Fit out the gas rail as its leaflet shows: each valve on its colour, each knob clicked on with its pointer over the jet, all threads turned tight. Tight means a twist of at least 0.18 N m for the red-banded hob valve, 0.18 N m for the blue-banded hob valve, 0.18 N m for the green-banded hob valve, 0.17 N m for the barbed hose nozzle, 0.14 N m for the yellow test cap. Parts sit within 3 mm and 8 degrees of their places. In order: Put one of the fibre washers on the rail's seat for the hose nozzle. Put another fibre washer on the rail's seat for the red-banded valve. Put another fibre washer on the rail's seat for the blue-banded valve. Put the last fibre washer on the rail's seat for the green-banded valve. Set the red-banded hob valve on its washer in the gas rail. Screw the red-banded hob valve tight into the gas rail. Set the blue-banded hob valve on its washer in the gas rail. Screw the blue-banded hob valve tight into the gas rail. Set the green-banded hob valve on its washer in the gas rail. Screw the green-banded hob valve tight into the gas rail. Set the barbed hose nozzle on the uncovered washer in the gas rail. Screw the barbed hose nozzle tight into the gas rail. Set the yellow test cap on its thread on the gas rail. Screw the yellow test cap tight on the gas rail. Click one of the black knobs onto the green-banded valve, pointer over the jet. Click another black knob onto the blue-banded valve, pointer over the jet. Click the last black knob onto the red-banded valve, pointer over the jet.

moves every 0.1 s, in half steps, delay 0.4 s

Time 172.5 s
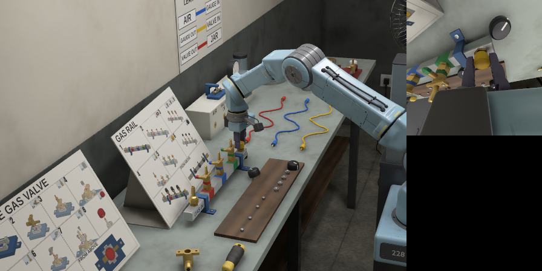C523 R524715726500600500566500575025e567629665

R503500509497614501500
R506500508497614501500
R508500507500614500500
R511500506500614500500
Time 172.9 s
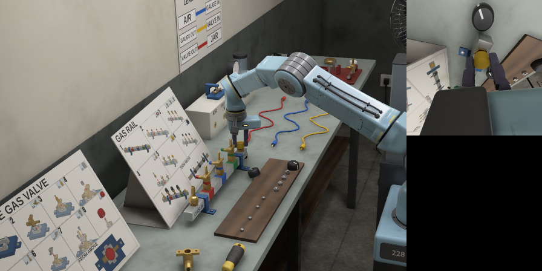C523 R523715729500600500600500500025e561633662

R511500504499614502500
R512500502499614502500
R513500500499614502500
R511500498499614502500
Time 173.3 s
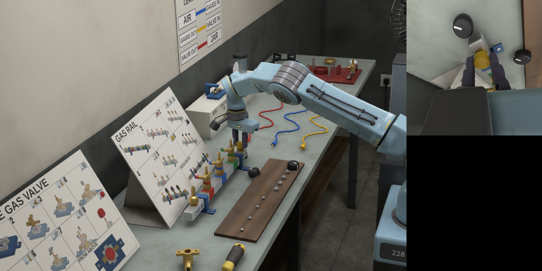C523 R524715731500600500567500426025e557638660

R512500496499614502500
R511500493500612500500
R510500491500614500500
R508500488499614502500
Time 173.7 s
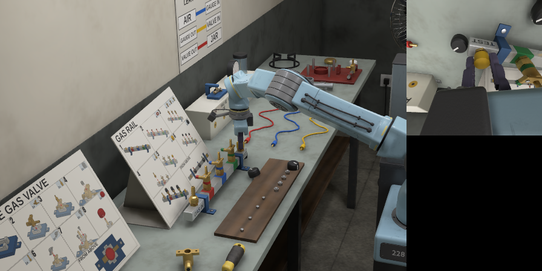C523 R526715732500600500489500401025e554643657

R506500487499608502500
R504500489499588502500
R501500492499562502510
R503500497499514502500
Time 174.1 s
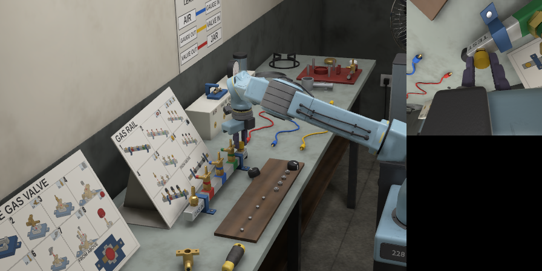C523 R529715730501600501413501452025e549648651

R503500503499464502500
R501500511500426500500
R497500514500402500500
R494500513500392500500
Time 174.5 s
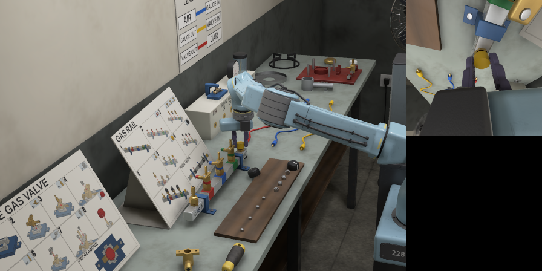C523 R529715728501600500400501494028e547652649

R490498511500390500500
R487498508500390500500e516486520
R487500506502392501500
R487500502502392501500
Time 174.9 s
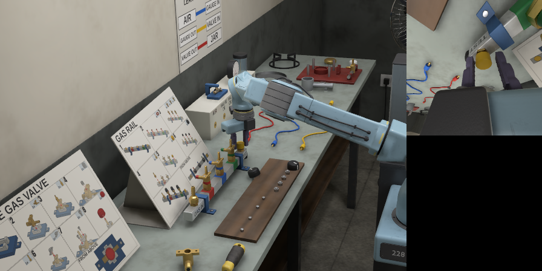C523 R529715731500600500420500440035e549648652

R485498499500392500500
R486500497501390498500
R485500493501392498500
R489500490500390500500
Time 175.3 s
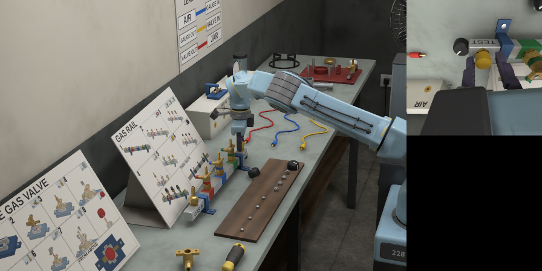C523 R526715732500600501491501400035e553644657

R491500489500390500500
R494500487500390500500
R494500485500390500500
R499500485500392500500
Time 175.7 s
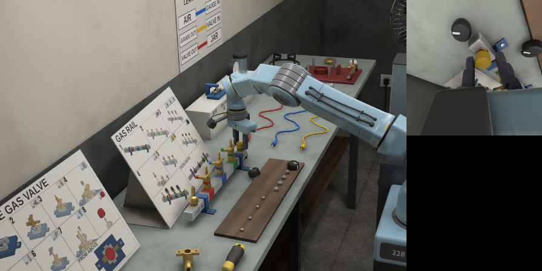C523 R523715731500600500567500426035e557640660

R503500484502390501500
R504500487502390501500
R508500488501390498500
R512500489501390498500
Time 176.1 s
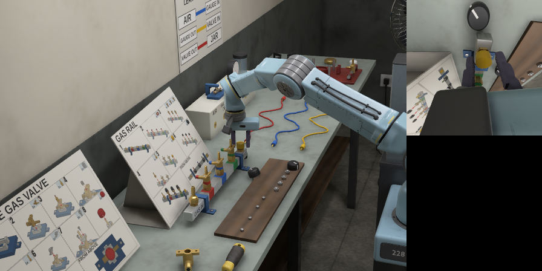C523 R522715728500600499600500509035e561634663

R511498491500392500500
R515498494500390500500
R513502498500390500500
R515500501500388500500
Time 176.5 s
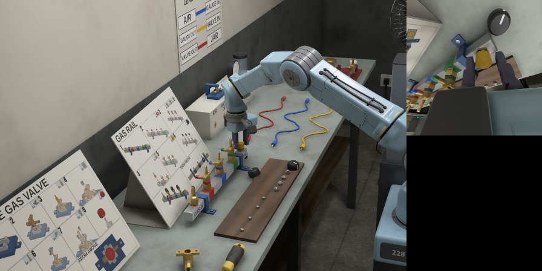C523 R523715725500600500569500572035e565630664

R515500505500394500500
R511500506502414501500
R506500506500438500500
R501500503500468500500
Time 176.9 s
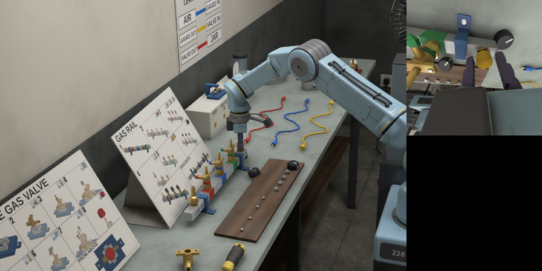C523 R526715724500600499493501600035e571626668

R499500502500490500500
hold
hold
R498502499500524500465
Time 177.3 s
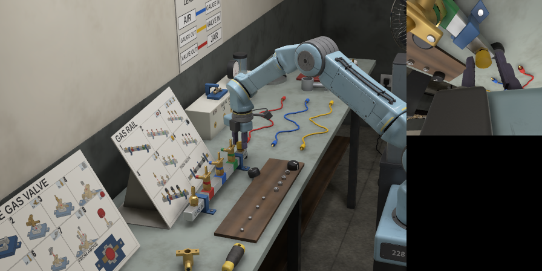C523 R528715726501600500439500579035e576625673

R494500498499550502500
R491500497499578502500
R491500497500600500500
R490500499500608500500
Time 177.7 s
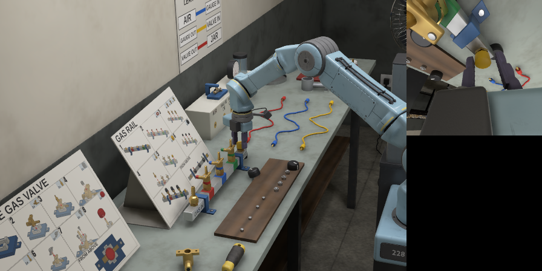C523 R528715726501600500440500580035e576625673

R489500501498610499500
R491500503498608499500
R492500506498608499500
R494500506498610499500
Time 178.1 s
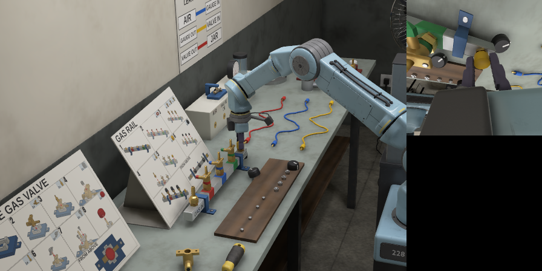C523 R525715725500600500509500600025e571626668

R495500509497610501500
R497500509497610501500
R499500510497610501500
R501500511499610502500
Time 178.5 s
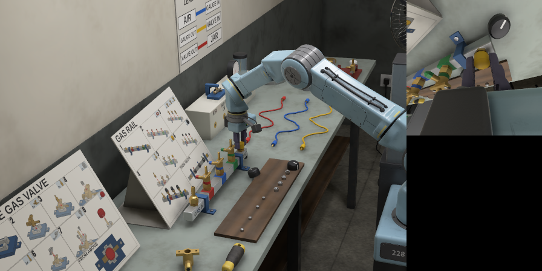C523 R523715726500600500572500569025e566629665

R503500509499610502500
R506500508499610502500
R508500509499610502500
R509500505499610502500
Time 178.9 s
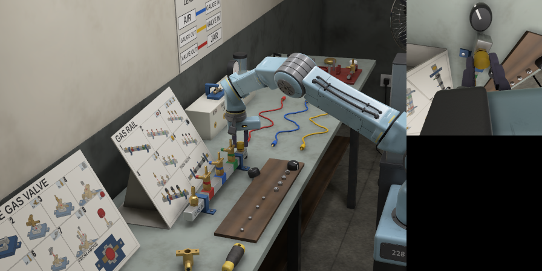C523 R523715729500600500600500494025e561634662

R511500504499612502500
R512500502499612502500
R513500500499612502500
R511500498499610502500
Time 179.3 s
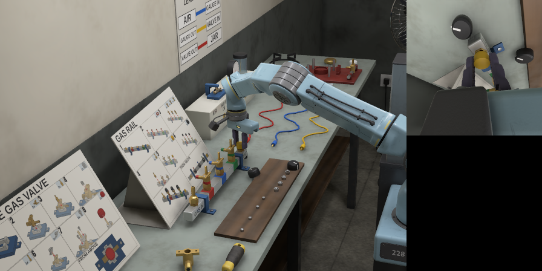C523 R524715731501600500564500423025e557639660

R510500495499610502500
R509500492500608500500
R510500491500608500500
R506500487499610502500
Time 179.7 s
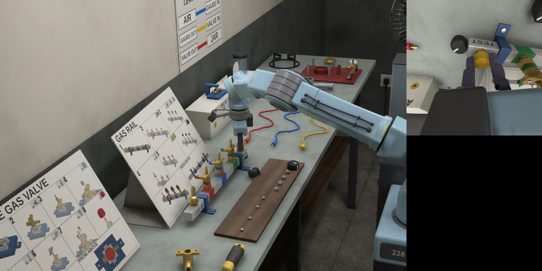C523 R526715732501600500486500401025e554643657

R504500487500606500500
R502500488500586500500
R501500492500558500510e488522485
R501500496500510500500
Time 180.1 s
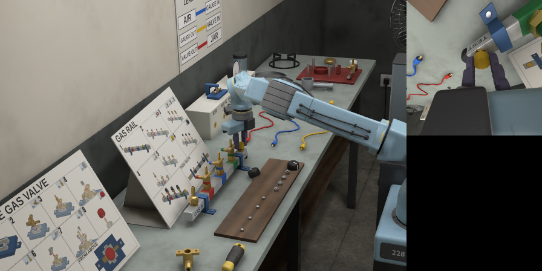C523 R529715730500600500412500452025e549649652

R503500503500464500500
R501500509500426500500
R497500514500402500500
R494500513500390500500
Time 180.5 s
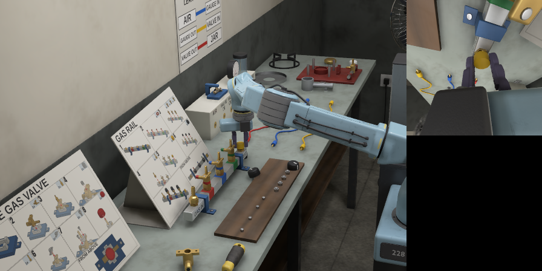C523 R529715729501600500400501492031e547652649

R492500512500390500500
R489500509500390500500
R487498506500392500500
R485500501500392500500
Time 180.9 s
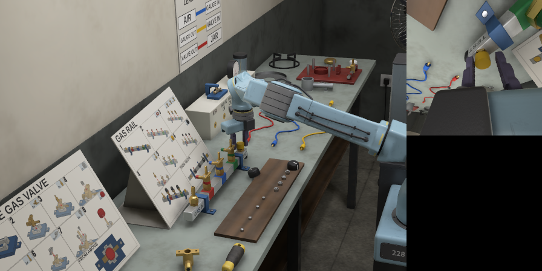C523 R529715731500600500420501440035e549649652

R485500499500392500500
R486500497500390500500
R487498494500392500500
R489500490500390500500
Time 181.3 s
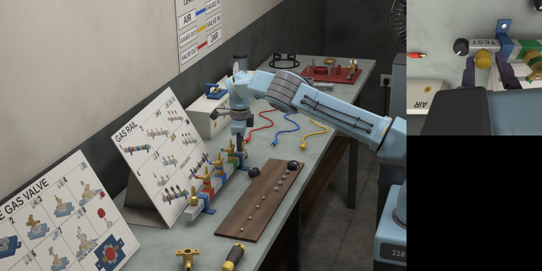C523 R526715732500600500490500400035e553644657

R489500488500388500500
R494500487502390501500
R496500486502390501500
R501500485501392498500
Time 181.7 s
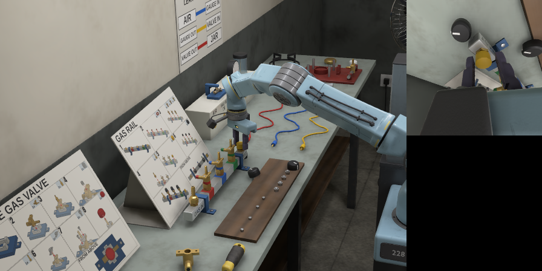C523 R523715731500600500567500425035e557640660

R501500485501392498500
R505500485500392500500
R509500486500390500500
R510500491500390500500
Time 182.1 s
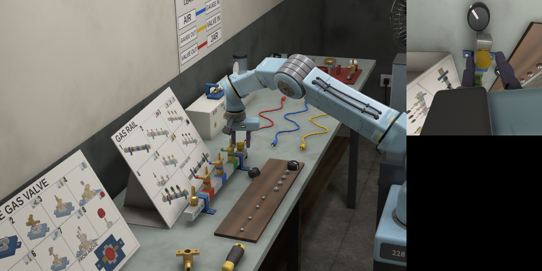C523 R522715728499600500600501499035e561635662

R511500491500388500500
R515498494502390501500
R516500497502390501500
R515500501500390500500
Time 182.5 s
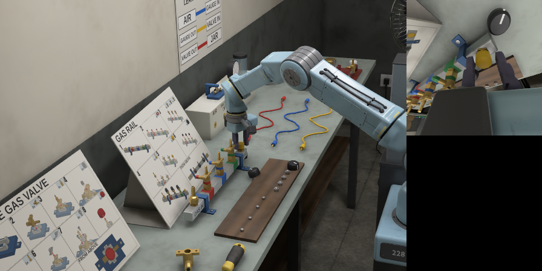C523 R523715725500600499561501579035e567629666

R513500504500396500500
R510500508500416500500
R506500506500438500500
R503500503500466500500
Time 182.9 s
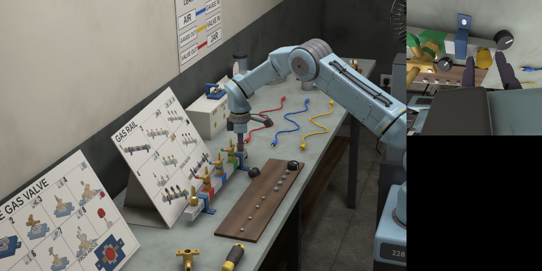C523 R526715724500600500493500600035e571626668

R500500500500488500500
hold
hold
R498500499500524500465
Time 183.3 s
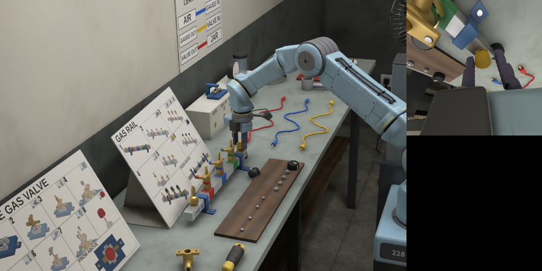C523 R528715726500600499440501580035e576625673

R494500498500550500500
R491500497500578500500
R489500496500598500500
R488500498500608500500
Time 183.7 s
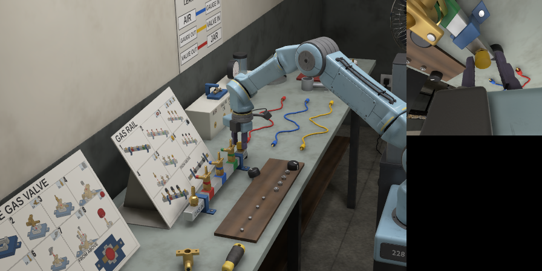C523 R528715726500600500440500580035e577625673

R489500501500608500500
R489500502500612500500
R490500505500612500500
R491500508500608500500
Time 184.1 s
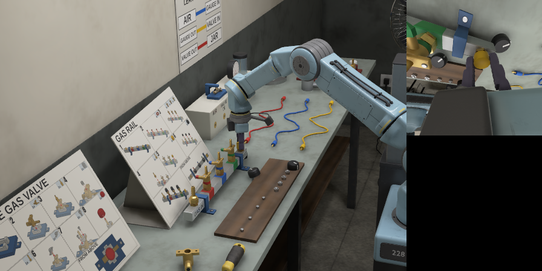C523 R525715725500600500508500600025e571626669

R493500508499608502500
R494500511499610502500
R496500511499608502500
R501500511499610502500
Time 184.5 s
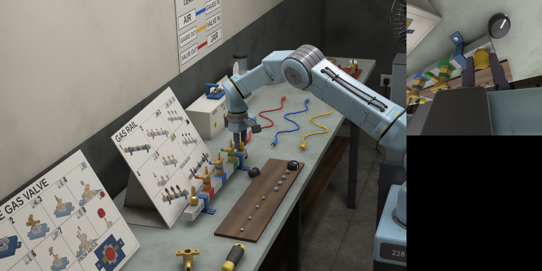C523 R524715726500600500572500569024e566629665

R502500511499610502500
R505500510499610502500
R508500509499610502500
R508500507499610502500
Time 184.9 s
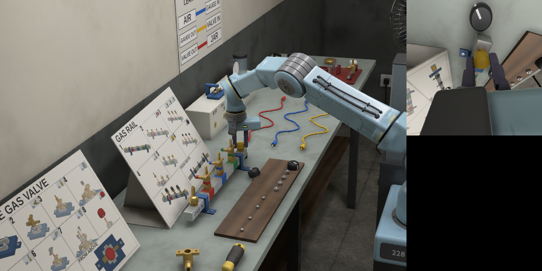C523 R523715728500600500600500494024e561634662

R511500506499610502500
R512500502499612502500
R513500500499610502500
R511500498499610502500
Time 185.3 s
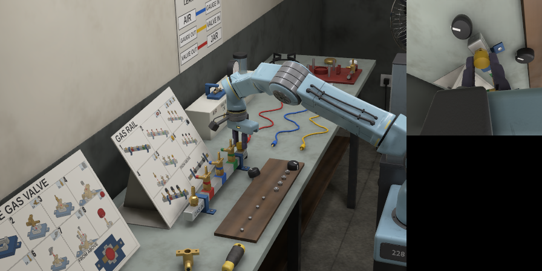C523 R524716731500600500555500417024e556640659

R512500496500610500500
R511500493500608500500e479526476
R510500491499610502500
R506500487499610502500
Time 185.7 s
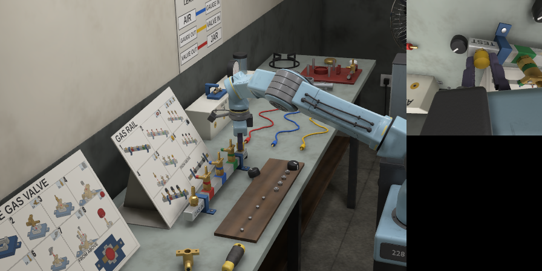C523 R526716732500600500485500401024e554643657

R504500487499608502500
R502500488497586501500
R501500492497558501510
R501500496499510502500
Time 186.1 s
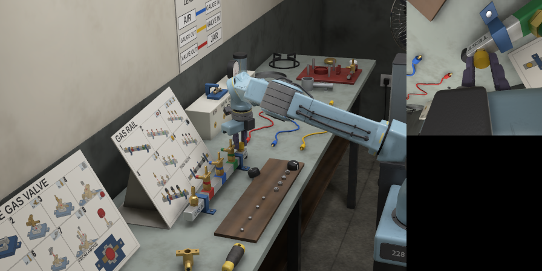C523 R528716730500600501417501444024e550648652

R502500501500464500500
R499500508500424500500
R497500514500400500500
R496500513500390500500
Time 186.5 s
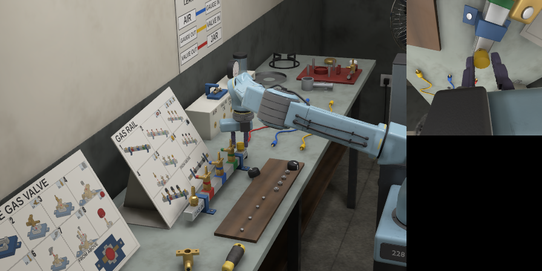C523 R529716729501600500400501495033e547653649

R492500512500388500500
R489500509500390500500e518484523
R485500506500388500500e516486520
R487500502500390500500e515486518
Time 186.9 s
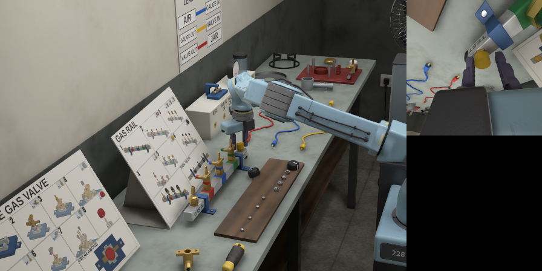C523 R529716731500600501420501440035e549649652

R485500501500390500500e518484517
R486500497500390500500
R487500494500392500500
R489498490502390501500
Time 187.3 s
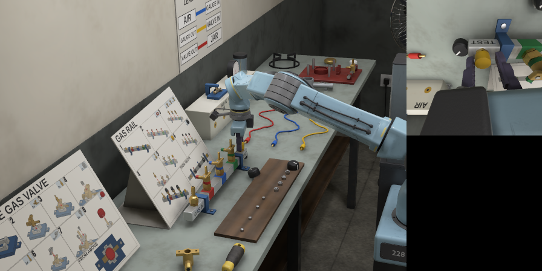C523 R526716732500600500491500400035e553644657

R489500488502388501500
R494500487501390498500
R496500486501390498500
R499500485500390500500
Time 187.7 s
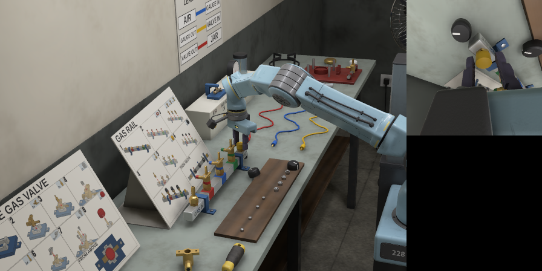C523 R523716731499600500566500425035e557641660

R503500484500390500500
R504500487500392500500
R506500487502390501500
R510498489502390501500
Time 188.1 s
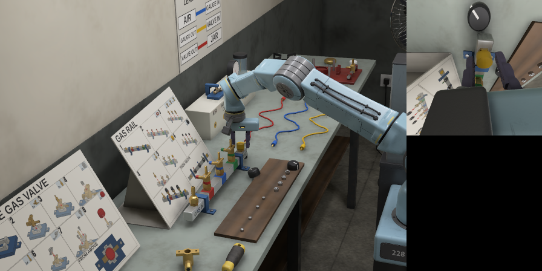C523 R522716728500600500600500499035e560636662

R514500490501392498500
R515500494501392498500
R515500499500392500500
R515500501500390500500
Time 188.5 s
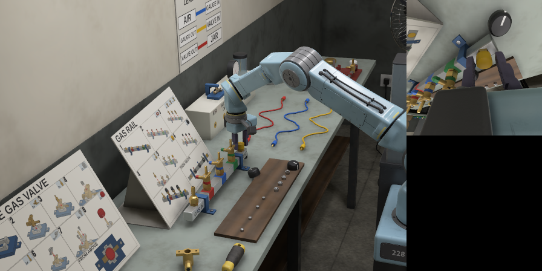C523 R523716725499600500561501579035e566629665

R513500506500396500500
R508500507500414500500
R506500506500438500500
R503500503500466500500
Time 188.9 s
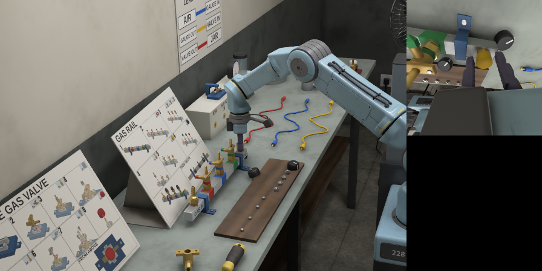C523 R526716724500600500493500600035e571626668

hold
hold
hold
R496500499500524500465
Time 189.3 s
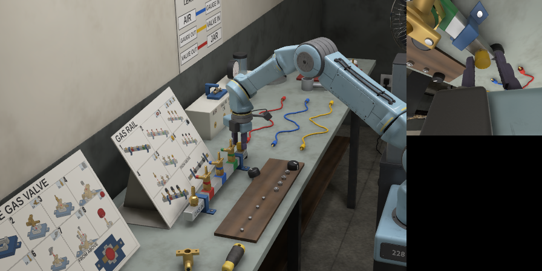C523 R528716726501600500440501580035e576625673

R494500498500550500500
R491500497500578500500
R491500497500598500500
R488500498500608500500
R489500501500608500500
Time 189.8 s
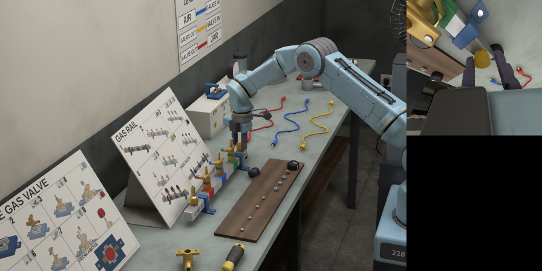C523 R528716726501600500444501583033e575625673

R489500502500610500500
R490500505500608500500
R491500508499610502500
R493500508499610502500
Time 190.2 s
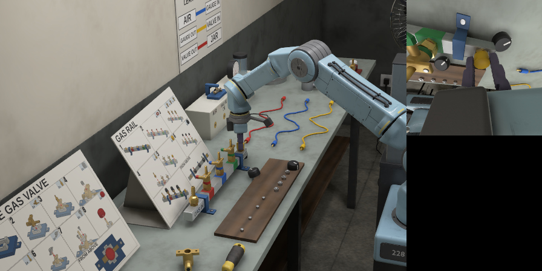C523 R525716725500600500508500600025e570627668

R495500509500610500500
R497500509499610502500
R499500510499610502500
R501500511499608502500
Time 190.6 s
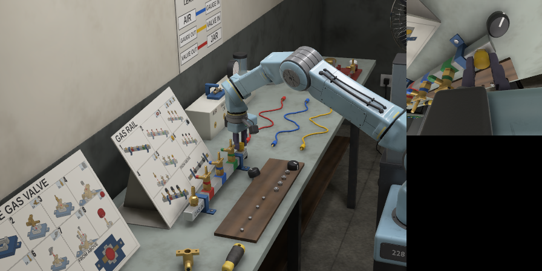C523 R523716727500600500579500561025e564631664

R503500509499610502500
R506500508499610502500
R508500507499608502500
R509500505499608502500
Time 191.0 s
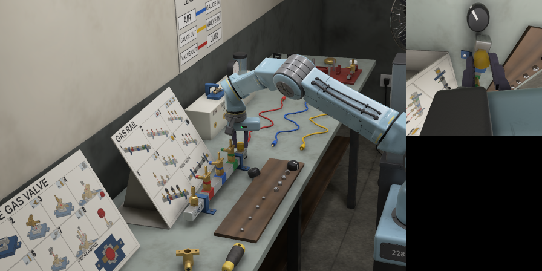C523 R523716729500600500599500484025e560636661

R510500501499610502500
R511500499499610502500
R509500497500610500500
R510500495500608500500
